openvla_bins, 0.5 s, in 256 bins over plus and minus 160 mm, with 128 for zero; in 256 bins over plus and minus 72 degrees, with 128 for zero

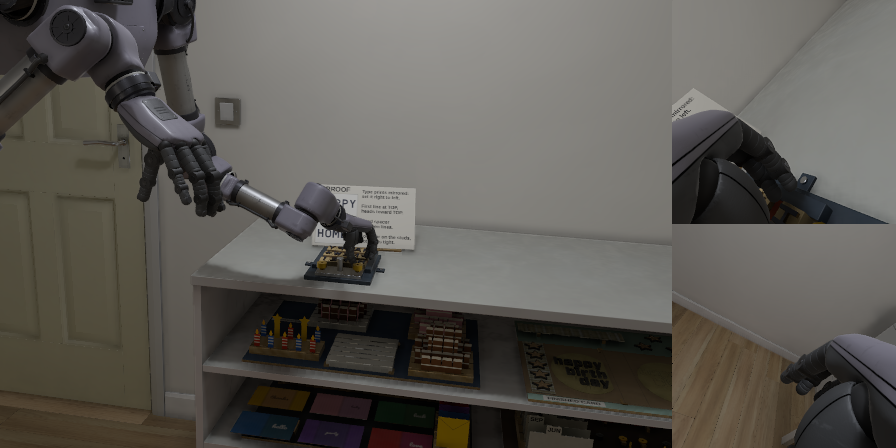R -212 -34 916, -3 96 26, 90 14 -40, 96, tips 15 -12 123, 26 105 124, 5 106 125, -16 106 122, -40 102 103. L 66 84 1666, 14 89 43, -70 40 -59, 33, tips 11 -22 124, 23 -70 126, 5 -70 125, -11 -40 66, -27 -38 59. Base. Camera 558, 4 -96 -26

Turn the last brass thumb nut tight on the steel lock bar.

128 128 128 128 128 128 255 128 128 128 128 128 128 128 128 128 128 128 128 128 128 128 135 133 111 128 128 128 73 130 127 128 128 128 128 128 128 128 128 128 128 128 128 128 128 128 128
